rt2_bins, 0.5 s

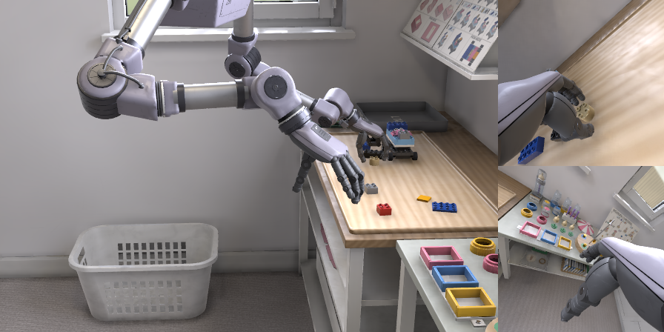R 397 -406 254, 0 0 -100, 100 0 0, 96, tips 15 -12 123, 26 105 124, 5 106 125, -16 106 122, -40 102 103. L 377 467 30, 11 7 -99, -94 -32 -12, 49, tips 16 -16 124, 23 -80 125, 5 -79 126, -11 -40 65, -27 -38 58. Base. Camera 623 -1585 732, -29 90 -34, 95 31 -1

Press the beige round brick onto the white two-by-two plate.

0 128 128 128 128 128 128 0 128 128 128 128 128 128 128 128 128 128 128 128 128 128 128 128 128 153 128 128 128 129 128 128 128 128 128 128 128 128 128 128 128 128 128 128 128 128 128 128
